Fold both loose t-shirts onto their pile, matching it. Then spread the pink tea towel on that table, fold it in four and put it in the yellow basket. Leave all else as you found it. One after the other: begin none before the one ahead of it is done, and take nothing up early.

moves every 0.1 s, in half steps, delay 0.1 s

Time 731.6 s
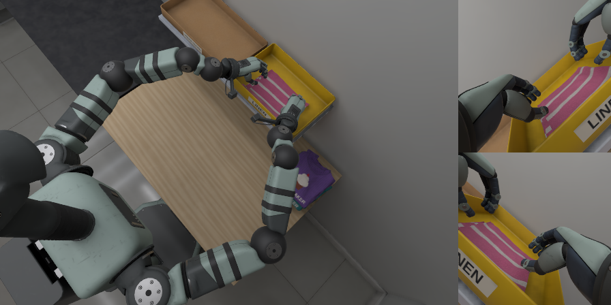C571 R561690351510586550557454568022t513523604i518557605m503558605r489556602e532673243 L537690378550587504426545450021t513477604i518444605m503443605r489443602e426671360

R519502521497500502500t500503499i500498500m500499500r500501500 L524502514497500502500m500501500
R521506524497500502500t499497501i500501501 L527508514500500503500
R520508522t500500501i500499500 L526512513500500503500
R515512516498500501500t500497501i499500500m500499500 L522514511498500504500
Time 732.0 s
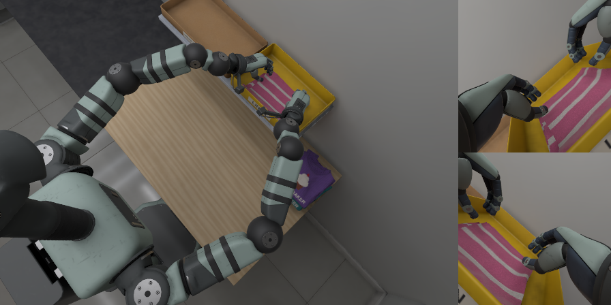C571 R566691357508588547558457569019t513524604i518556605m503557605r489556602e529671250 L544691382548588503425542449021t513477605i518444606m503444605r489443602e433669355

R512516511498500501500i499500500 L515516509
R509520508498500501500t500499500i500501500 L509518505498500501500
R505522506i501500500 L504522505
R501520502 L501520504
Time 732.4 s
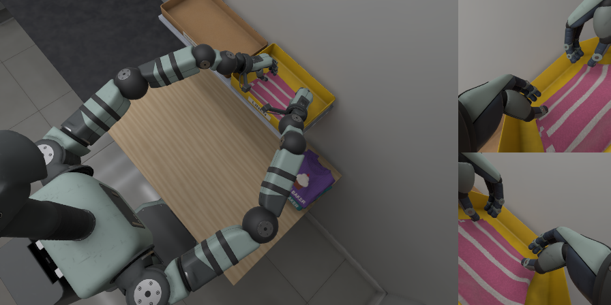C571 R569696360507588546558459570020t513523605i518556605m503556605r489556602e527671254 L547695384546589502424541449021t513477605i518444606m503444605r489443602e438669352

R500516500498500501500 L498516501
L498508497
L496502495
hold
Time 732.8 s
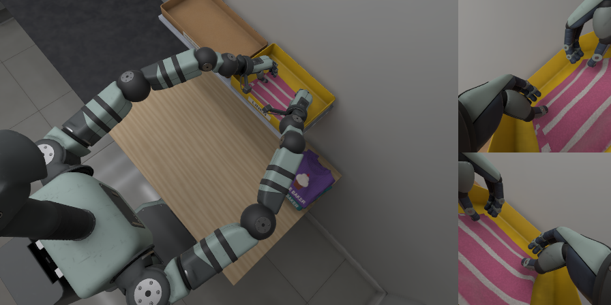C571 R569698360507589545558460570020t513523605i518556605m503556605r489556602e526672255 L547698385546589502424541449021t513477605i518444606m503444605r489443602e438670351

hold
hold
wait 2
L495498497
hold
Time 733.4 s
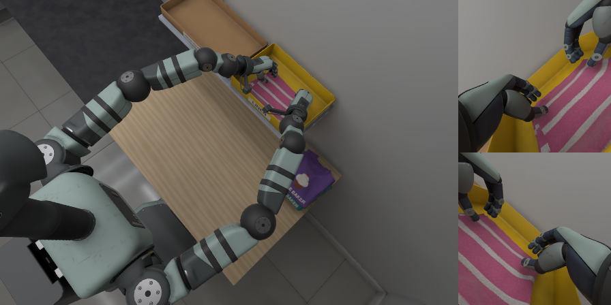C571 R569698360507589546558460570020t513523605i518556605m503556605r489556602e526672255 L547698384546589502424541449021t513477605i518444606m503444605r489443602e438670351

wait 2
R496500495 L496500495
R498502497 L496502495
R498504497 L496504498
R496504498 L496504498
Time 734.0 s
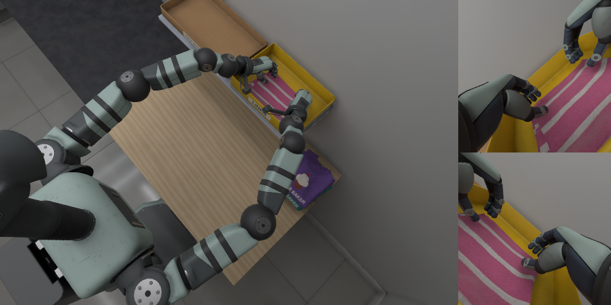C571 R569699360507589546558460570020t513523605i518556605m503556605r489556602e526672255 L547698384546589502424541449021t513477605i518444606m503444605r489443602e438671352

R495504497 L495504497
R496504495 L495504497
R496504495 L496504498
R498504497e496512511
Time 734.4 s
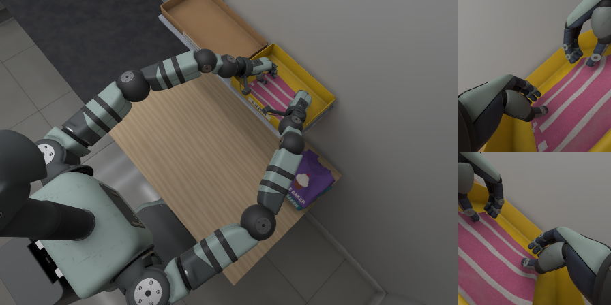C571 R569700360507589546558460570020t513523605i518556605m503556605r489556602e527673255 L547699384546589502424541449021t513477605i518444606m503444605r489443602e438672352

R498504497e496514511 L496504495
R496506498e495506509 L495504497498498501500
R496504498 L496504498e511508491
R496502495 L498502497500500500500
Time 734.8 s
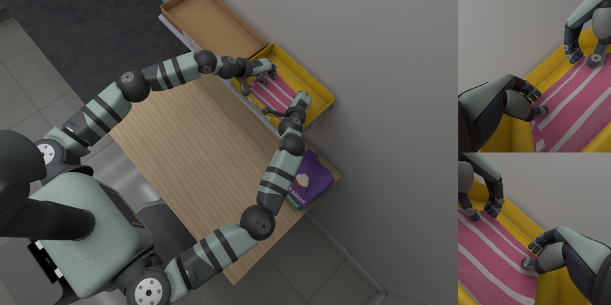C571 R569701360507589546558460570020t513523605i518556605m503556605r489556602e527674255 L547700384546589502425540448021t513477605i518444606m503444605r489443602e438672352

R496504495 L495508497
R498504497 L495504497
R496502498 L496502498
R495504497 L496504498
